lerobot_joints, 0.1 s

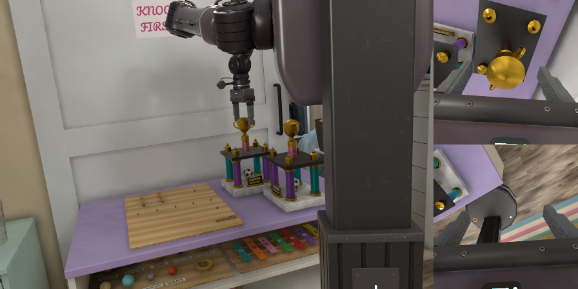R joints 120 46 -113 122 -79 17 163, 407 -177 335, 0 0 -100, 0 -100 0, 110. L joints 108 38 -119 84 -74 15 76, 552 252 272, 0 0 -100, 85 52 0, 97. Torso joints 816. Base. Camera -740 181 459, 97 14 -21, 12 -99 -9
{"right_j1.pos": 120.4, "right_j2.pos": 46.0, "right_j3.pos": -112.6, "right_j4.pos": 121.6, "right_j5.pos": -79.1, "right_j6.pos": 17.5, "right_j7.pos": 163.2, "right_grip.pos": 100, "left_j1.pos": 108.2, "left_j2.pos": 38.4, "left_j3.pos": -119.0, "left_j4.pos": 83.8, "left_j5.pos": -74.0, "left_j6.pos": 15.5, "left_j7.pos": 75.7, "left_grip.pos": 89, "t1.pos": 816.4, "forward.pos": 0.0, "left.pos": 0.0, "turn_left.pos": 0.0}

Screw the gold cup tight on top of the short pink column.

{"right_j1.pos": 120.3, "right_j2.pos": 46.0, "right_j3.pos": -112.6, "right_j4.pos": 121.6, "right_j5.pos": -79.1, "right_j6.pos": 17.4, "right_j7.pos": 163.2, "right_grip.pos": 100, "left_j1.pos": 108.2, "left_j2.pos": 38.4, "left_j3.pos": -119.2, "left_j4.pos": 83.8, "left_j5.pos": -73.9, "left_j6.pos": 15.7, "left_j7.pos": 94.5, "left_grip.pos": 52, "t1.pos": 816.9, "forward.pos": 0.0, "left.pos": 0.0, "turn_left.pos": 0.0}
